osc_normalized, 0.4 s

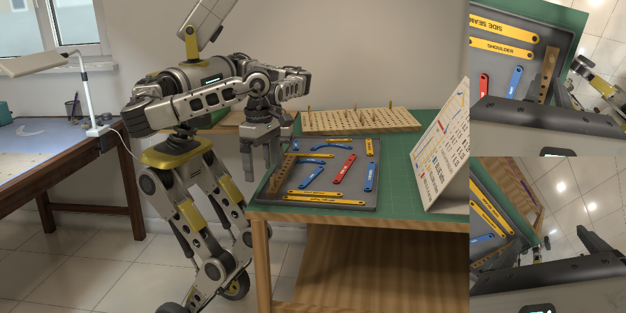R 490 -310 163, 0 0 -100, 0 -100 0, 110. L 402 -115 87, 0 1 -100, -95 -30 0, 26. Base. Camera 1038 -1152 564, -56 75 -34, 82 57 -9

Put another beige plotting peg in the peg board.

[0.000, 0.000, 0.000, 0.000, 0.000, 0.000, -1.00, 0.002, -0.025, -0.010, 0.000, 0.000, 0.000, 0.53, 0.000, 0.000, 0.000]
